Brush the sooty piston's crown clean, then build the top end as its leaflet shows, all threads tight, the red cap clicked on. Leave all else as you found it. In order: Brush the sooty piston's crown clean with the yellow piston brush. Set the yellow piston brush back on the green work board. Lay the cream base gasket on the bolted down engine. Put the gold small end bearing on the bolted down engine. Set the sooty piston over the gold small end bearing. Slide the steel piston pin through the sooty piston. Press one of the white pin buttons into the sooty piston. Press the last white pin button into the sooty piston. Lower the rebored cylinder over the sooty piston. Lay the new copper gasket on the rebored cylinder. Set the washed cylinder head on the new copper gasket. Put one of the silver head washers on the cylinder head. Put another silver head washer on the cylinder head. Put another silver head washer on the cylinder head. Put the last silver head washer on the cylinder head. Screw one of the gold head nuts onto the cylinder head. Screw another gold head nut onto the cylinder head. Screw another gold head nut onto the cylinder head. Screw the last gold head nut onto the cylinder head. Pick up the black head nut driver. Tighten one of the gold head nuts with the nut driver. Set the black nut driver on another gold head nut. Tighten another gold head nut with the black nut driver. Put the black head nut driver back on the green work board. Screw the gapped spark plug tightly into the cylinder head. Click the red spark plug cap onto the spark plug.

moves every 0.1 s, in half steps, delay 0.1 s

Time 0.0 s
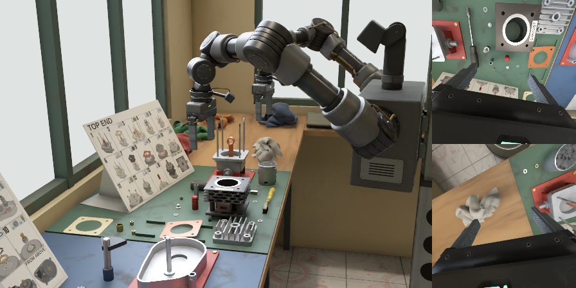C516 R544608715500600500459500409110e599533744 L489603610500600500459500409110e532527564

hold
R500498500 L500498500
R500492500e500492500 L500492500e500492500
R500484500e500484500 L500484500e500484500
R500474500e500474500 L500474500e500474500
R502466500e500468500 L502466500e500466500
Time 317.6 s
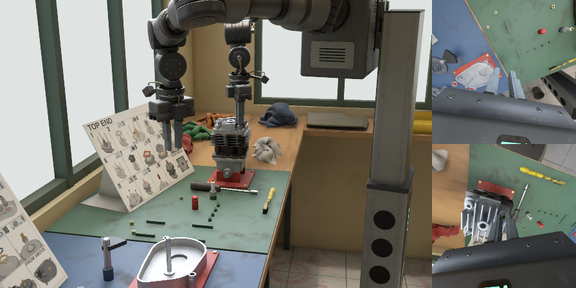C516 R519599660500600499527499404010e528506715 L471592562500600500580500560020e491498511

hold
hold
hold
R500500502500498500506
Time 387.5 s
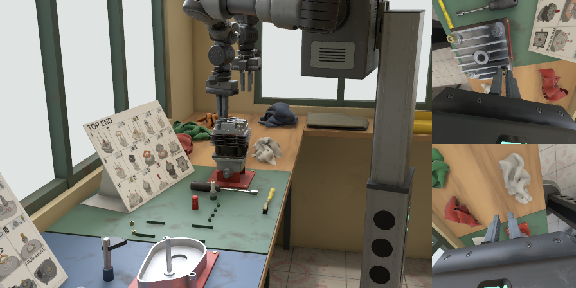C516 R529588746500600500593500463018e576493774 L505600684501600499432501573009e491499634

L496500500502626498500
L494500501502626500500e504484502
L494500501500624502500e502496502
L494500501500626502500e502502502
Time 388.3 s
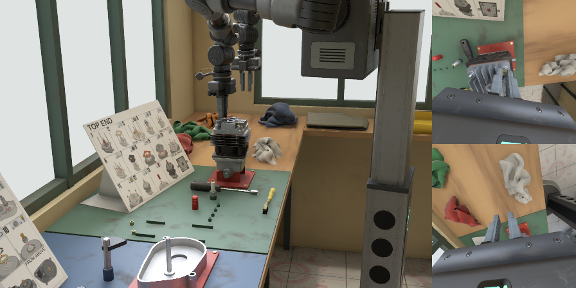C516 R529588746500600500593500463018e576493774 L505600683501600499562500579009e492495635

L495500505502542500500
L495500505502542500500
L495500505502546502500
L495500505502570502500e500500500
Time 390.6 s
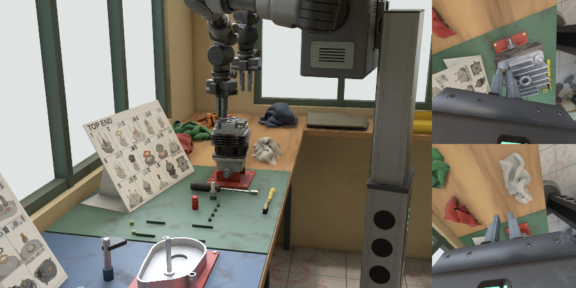C516 R529588746500600500593500463018e576493774 L505600683500600498570498429009e492495635

hold
L500500500
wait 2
L500490500
L498482496500498500503
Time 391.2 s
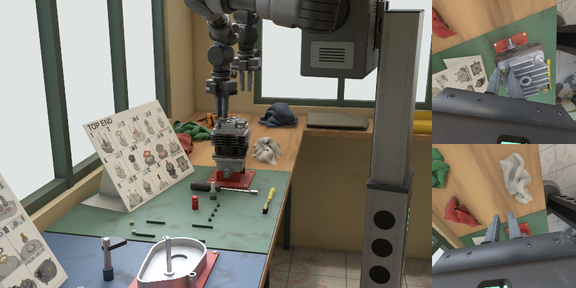C516 R529588746500600500593500463018e576493774 L504600683501600498570498429018e492495635

L488478480500488500500
L473482457500474500500
L454490430500458500500
L442498411500446502500
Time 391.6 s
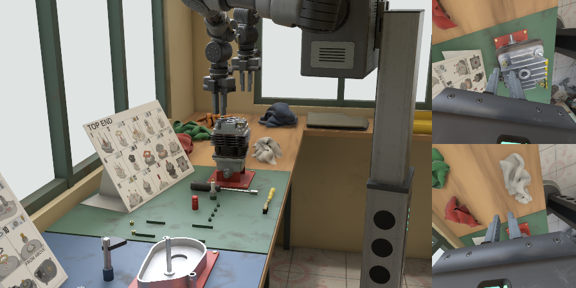C516 R529588747500600500593500463018e576493774 L500596677500600498580499440021e487492628

L435508398500438502500
L433516398500436500500
L433526398500436500500
L435536402500438500500
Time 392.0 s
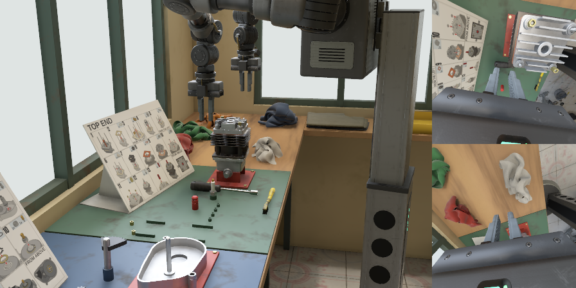C516 R529588746500600500593500463018e576493774 L489598660500600499596499472021e478494614

L437544402500438502500
L439548404500440500500e472534410
L439550402500440502500
L437550404500440502500
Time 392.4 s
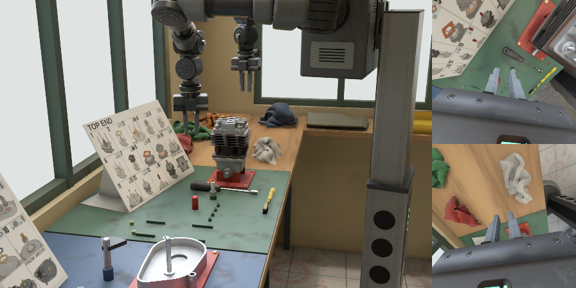C516 R529588746500600500593500463018e577493774 L478606642501600499599499511021e471500595

L437550404500440502500
L438550406500440500500
L438550406500440500500
L439550404500440500500e503552410
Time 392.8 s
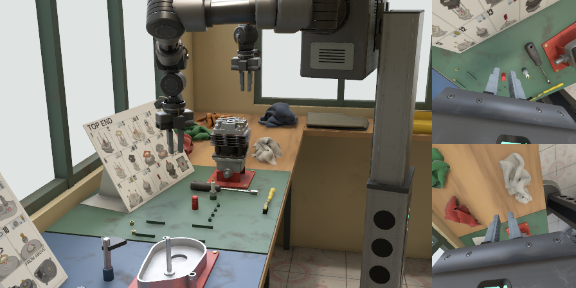C516 R529588746500600500593500463018e577493774 L466616624501600499587500549021e468507578

L439550404502440502500
L439550402500440502500
L437550404500442502500
L438548408500442502500
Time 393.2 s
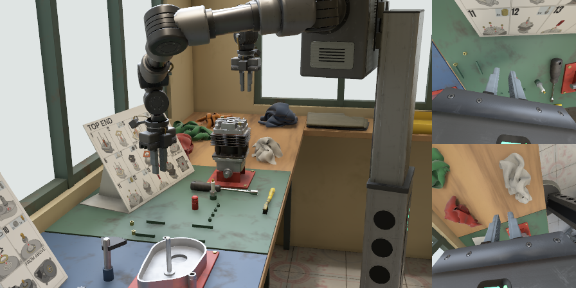C516 R529588746500600500593500463018e576493774 L454625606501600499562500579021e469517562

L438548408502442502500
L442546411502444502500
L449542420500450500500
L459534435500458500500
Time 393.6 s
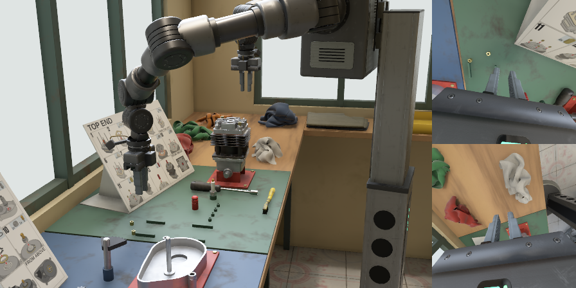C516 R529588746500600500593500463018e576493774 L442635587500600500525500597021e473525552

L471522456500472502500
L481514472500482502500
L491506489
L496502496
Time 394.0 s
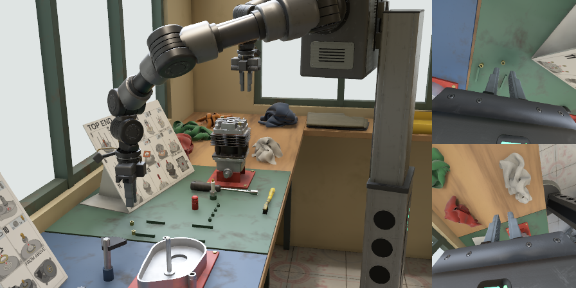C516 R529588746500600500593500463018e576493774 L438639580500600500511500599021e474528551

hold
hold
L500508500500496500500
L500518500500492500500
L502534500500484500500
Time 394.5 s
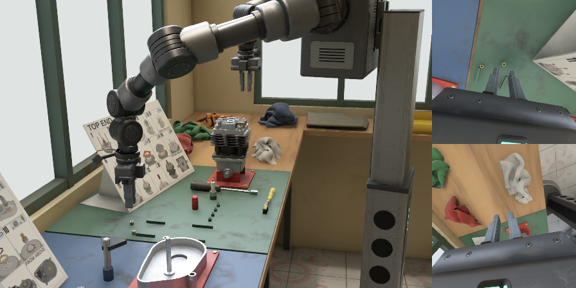C516 R529588746500600500593500463018e576493774 L438640580500600500508500600021e474529551

L500546500500480500500
L500552500500480500500
L500548498500484502500
L502536500
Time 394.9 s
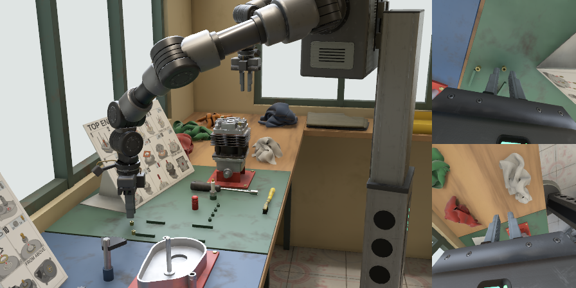C516 R529588746500600500593500463018e576493774 L438648580500600500498500600021e475535554

L500524500
L500512500
hold
hold
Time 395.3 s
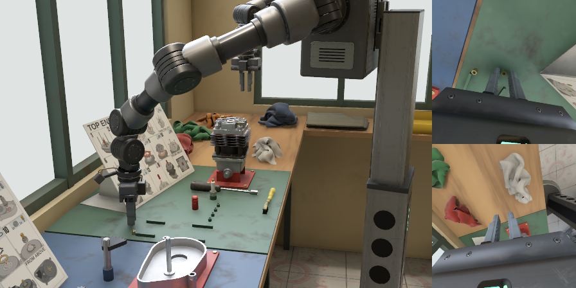C516 R529588746500600500593500463018e576493774 L438652580500600500495500600021e476539557

L500500500500500500488
hold
hold
L502500500500500500497
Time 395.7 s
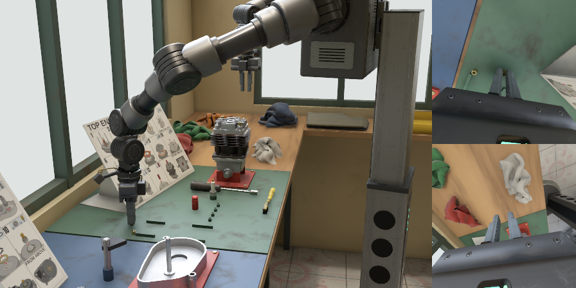C516 R529588746500600500593500463018e576493774 L438652580500600500495500600010e476539557

hold
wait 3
L500490500
L502480502500498500500
L514468516500490500500
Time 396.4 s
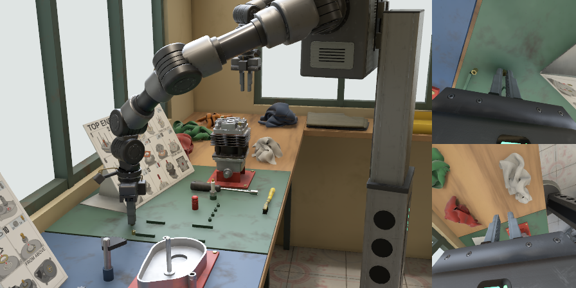C516 R529588746500600500593500463018e576493774 L438652580500600500495500600009e476539556

L530460534500482500500e492468483
L550450556500470500500
L562446572500462498500
L571442581500456498500
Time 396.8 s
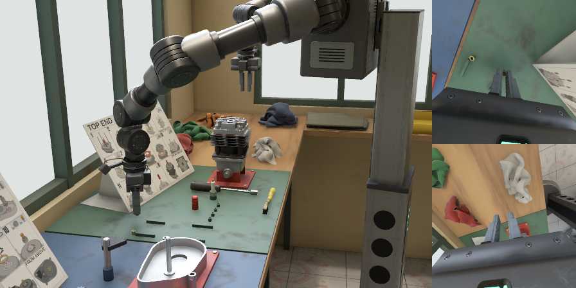C516 R529588746500600500593500463018e576493774 L442645585499600500485500599009e475534553

L571442581500454500500
L573440583500454500500
L573440585500454498500e490486531
L573440585500454498500e489486539
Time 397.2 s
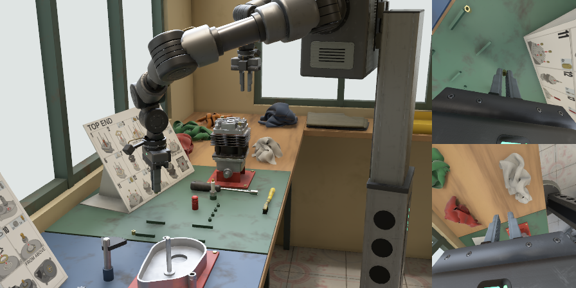C516 R529588746500600500593500463018e576493774 L456634601499600500457500590009e474531553

L575440585500454498500e488486551
L575442583500454500500e489486561
L575440585500454498500e485466575
L573440585500452498500e484444587
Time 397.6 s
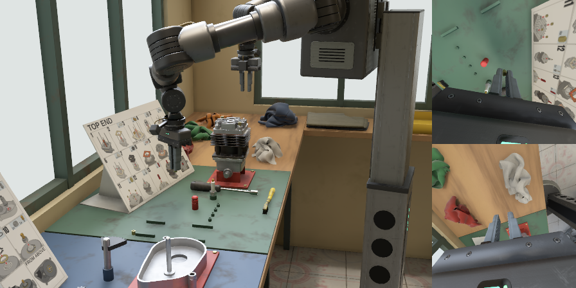C516 R529588746500600500593500463018e576493774 L471621618499600500430499571009e471526565

L573440583500452498500e486428599
L575440583500452500500e494434602
L575440583500454500500e502438603
L575440583500454498500e510448602
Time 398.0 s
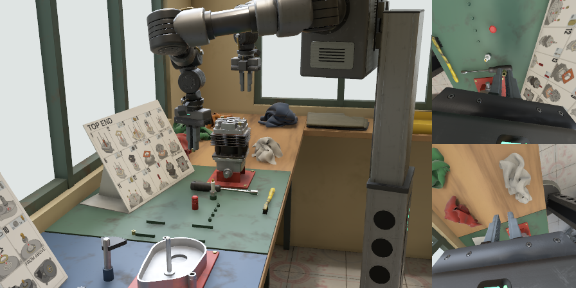C516 R529588746500600500593500463018e576493774 L483611632499600500413499550009e469517579

L573440583500454498500e517440609
Re500502500 L573444583500452498500e526442608
L575450585500452498500e536440609
L578456590500450498500e540454605
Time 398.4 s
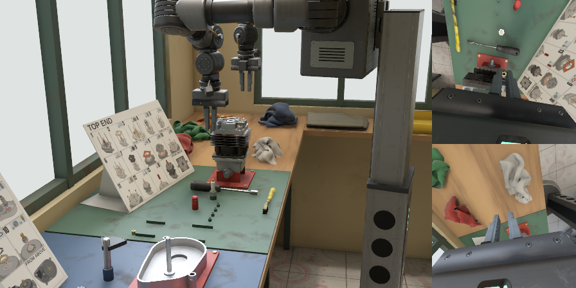C516 R529588746500600500593500463018e576493774 L496600648499600500402499522009e472506599

L580464590500450500500e550472607
L580472590500450500500e554478603
L578482588500452498500e563478600
L567486578500458498500e557482583
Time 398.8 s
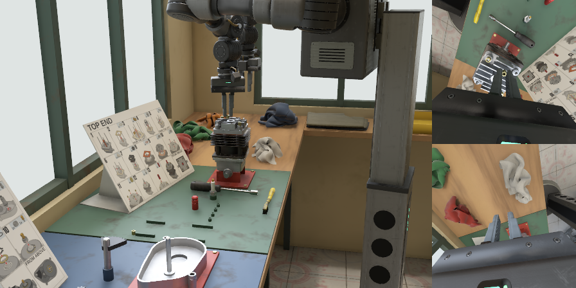C516 R529588747500600500593500463018e577493774 L511594665500600500401500490009e481499619

L557492563500464500500
L539492545500474500500
L527496529502484500500
hold
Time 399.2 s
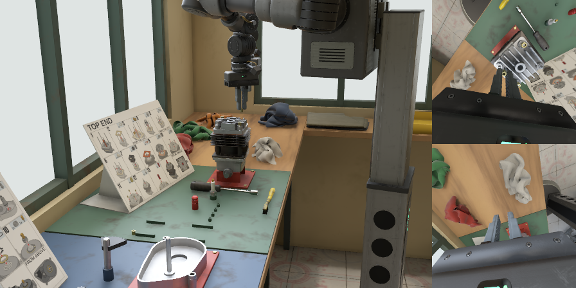C516 R529588747500600500593500463018e577493774 L522591678500600499406500466009e490497633

hold
L500500500500498500500
hold
hold
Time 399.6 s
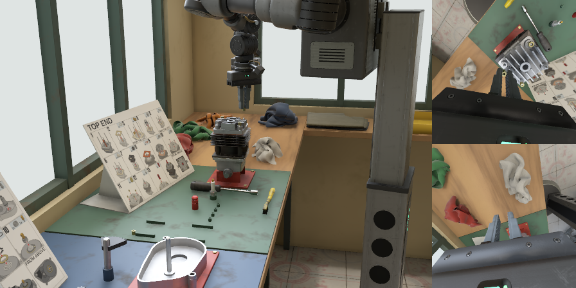C516 R529588746500600500593500463018e577493774 L524591679500600500407500463009e491498634

hold
L500506498
L498514496
L498522496
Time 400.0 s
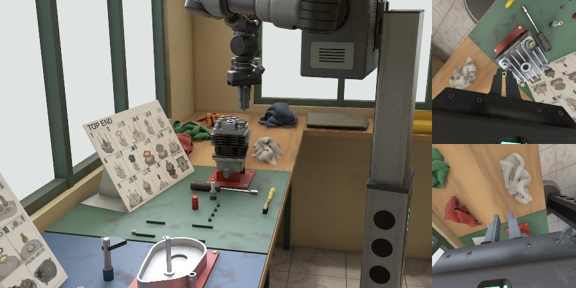C516 R529588747500600500593500463018e577493774 L524591679500600500407500462009e491498634

L498526496
L500522498
L502518498
hold
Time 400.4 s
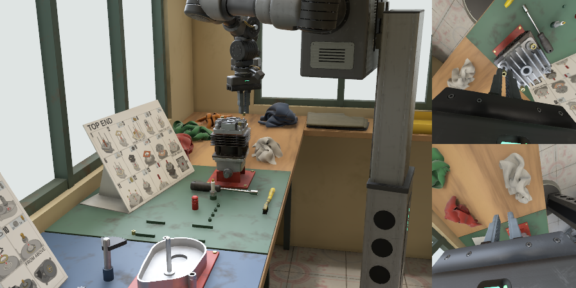C516 R529588747500600500593500463018e577493774 L524596679500600500407500462009e491502634

hold
hold
L498500500
L498502500
L498504500
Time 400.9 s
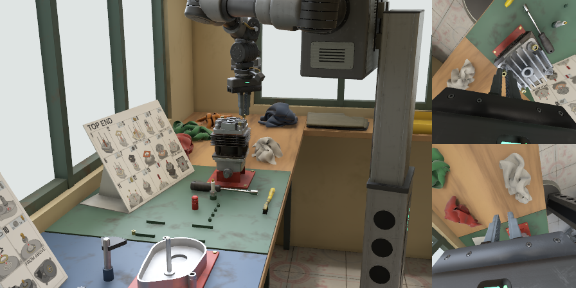C516 R529588746500600500593500463018e577493774 L524597679500600500407500462009e491502634

L500506500
hold
L500500500
hold
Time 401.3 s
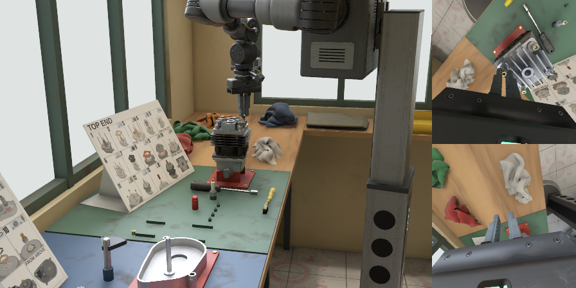C516 R529588746500600500593500463018e577493774 L524598679500600500407500462009e491503635

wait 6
L500502498
hold
L500504500
L500504500
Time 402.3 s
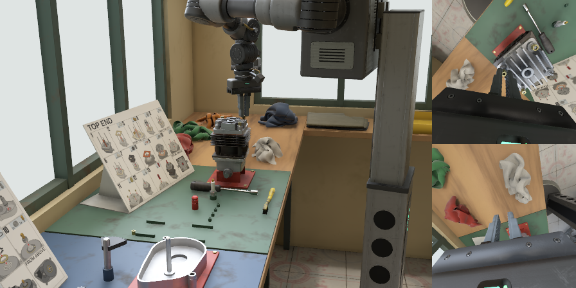C516 R529588746500600500593500463018e577493774 L524598679500600500407500462009e491503634

hold
L500502500
L498502500
L498504500
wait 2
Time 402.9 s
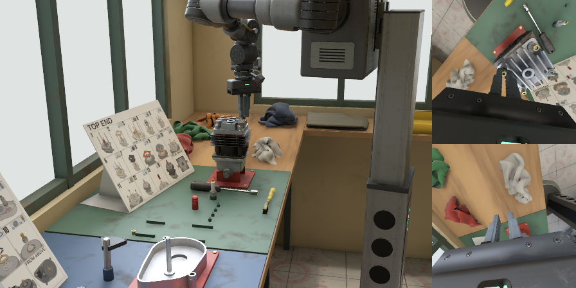C516 R529588746500600500593500463018e577493774 L524598679500600500407500462009e491503635

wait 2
L498502498
L498502500
L496502502
L498504502
L500502502
L500502500
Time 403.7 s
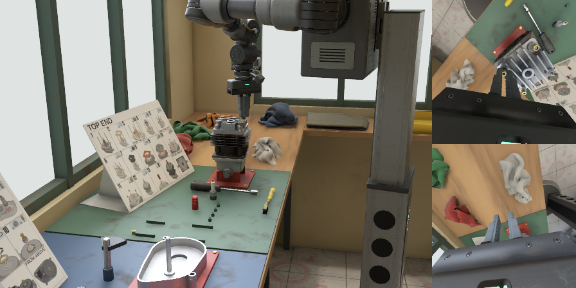C516 R529588746500600500593500463018e577493774 L524598679500600500407500462009e491504635

hold
L500504500
L500504498
L500502496
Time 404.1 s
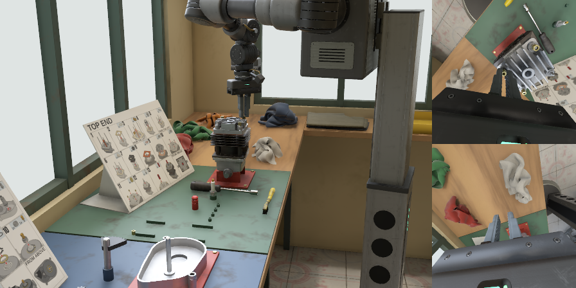C516 R529588746500600500593500463018e577493774 L524598679500600500407500462009e491504635

hold
L498502498
L496504496
hold
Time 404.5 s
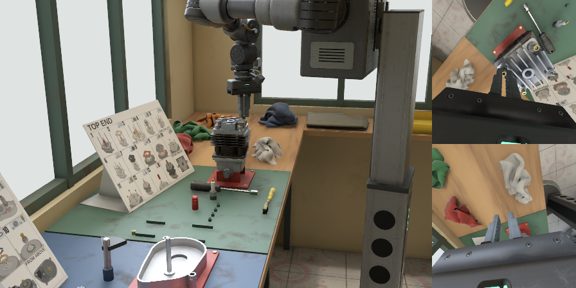C516 R529588747500600500593500463018e577493774 L524598679500600500407500462009e491504634

L496502498
L494502497
L494504499
hold
L494502501
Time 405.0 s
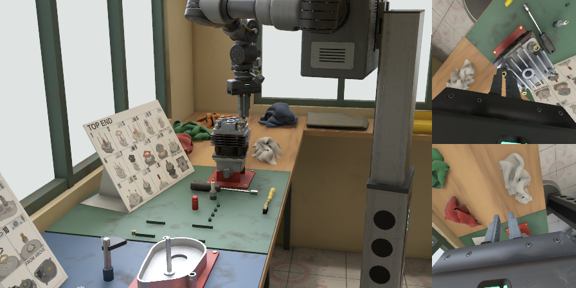C516 R530588746500600500593500463018e577493774 L524598679500600500407500463009e491504634

hold
L496504502
L498504502
L500504502
L500502500
L502502500
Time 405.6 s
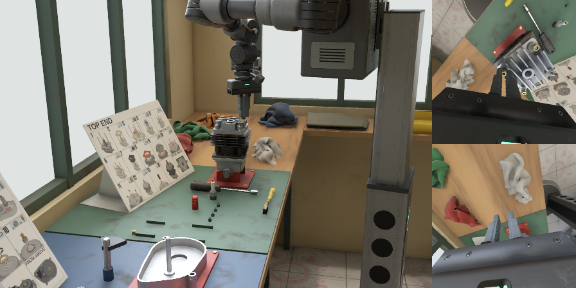C516 R529588746500600500593500463018e577493774 L524598679500600500407500462009e491504635

L502504498
hold
L502502498
hold
L504502498
L506502501
L506502499
L508504499
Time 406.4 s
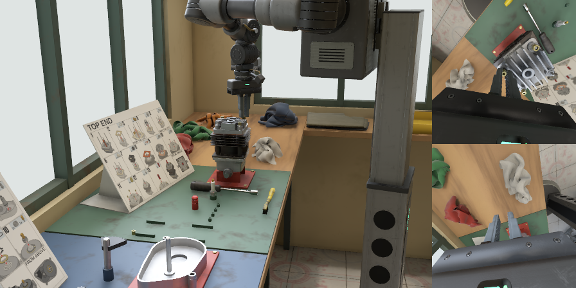C516 R529588746500600500593500463018e577493774 L524598679499600500407500462009e491504635

L510502497
L512502497
L502500500500500500500
hold
hold
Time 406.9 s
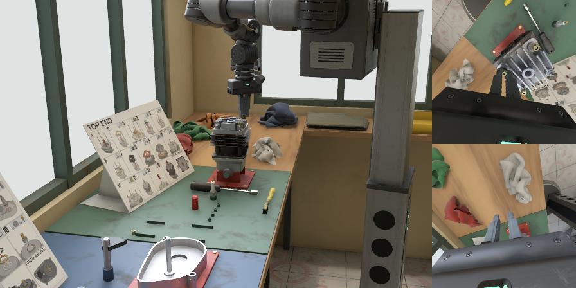C516 R529588747500600500593500463018e577493774 L524598679499600500407499462009e492504635

hold
hold
L502500500500544500500
L502500500500588500500
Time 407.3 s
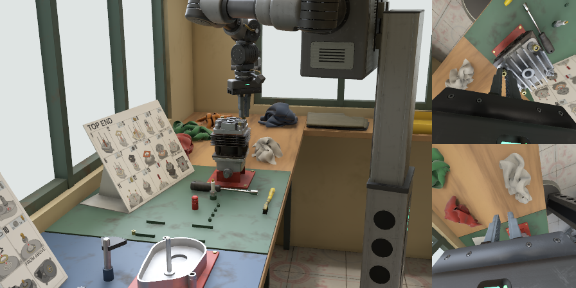C516 R529588746500600500593500463018e577493774 L524598679499600500407499462009e492504635

L502500500498618500500e507474507
L502500500498622500500
L502500500498624500500e511466509
L502500500498622500500
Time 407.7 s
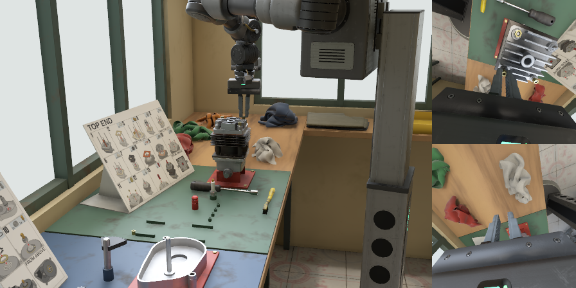C516 R529588746500600500593500463018e577493774 L524599679499600500403499525009e493500636

L502500500498622500500
L502500500500622500500e515470510
L502500500500622500500e506480503
L502500500500622500500e502490500
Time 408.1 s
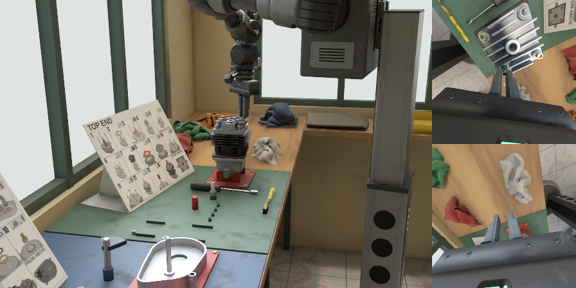C516 R529588746500600500593500463018e577493774 L524599679499600500450500587009e495494638

L502500500498622500500
L502500500500622500500e500498500
L502500500500622502500e502502502
L502500500500622500500e493512495
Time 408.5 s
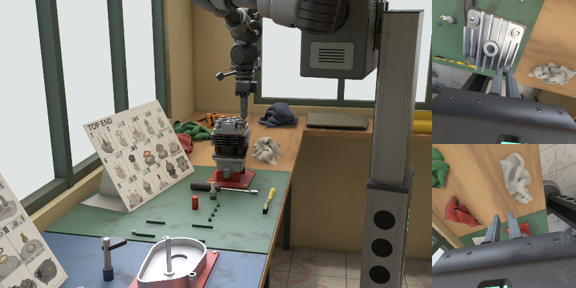C516 R529588746500600500593500463018e577493774 L524599679499600500527500596009e496492638

L502500500498624500500
L502500500498622500500e496506498
L502500500500620500500
L502500500500622500500e500502500
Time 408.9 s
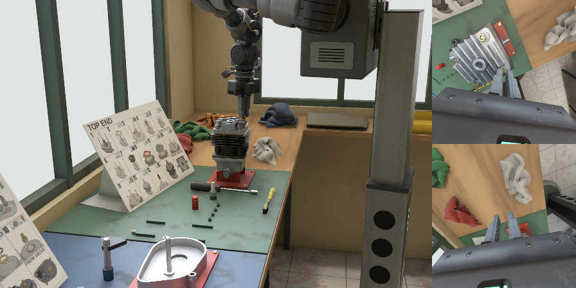C516 R529588746500600500593500463018e577493774 L524599679499600500588501548009e496493638

L502500500500622500500e500498500
L502500500498622500500e496506498
L502500500498622500500e496506498
L502500498498622500500
